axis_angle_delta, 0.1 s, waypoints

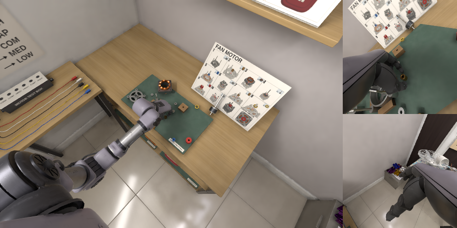R 403 -362 246, 31 13 -94, 38 -92 0, 96, tips 15 -12 123, 26 105 124, 5 106 125, -16 106 122, -40 102 103. L 470 339 31, 1 0 -100, -99 11 -1, 14, tips 15 -26 124, 22 -66 126, 5 -43 74, -11 -40 66, -27 -38 59. Base. Head 43 63. Camera 206 43 833, 33 31 -89, 68 -73 0

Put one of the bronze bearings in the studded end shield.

right position: 0.0 0.0 0.1; rotation: 0.75 0.66 -0.02 0.5
left position: 0.0 0.0 0.1; rotation: -0.03 -0.30 0.95 0.2; gripper: 0.7; thumb: 0.0 -0.4 0.0; index: -0.1 0.6 0.0; middle: 0.0 0.0 0.0; ring: 0.0 0.0 -0.1; little: 0.0 0.0 -0.1
base: 0.0 0.0 0.0
head: -0.2 0.0
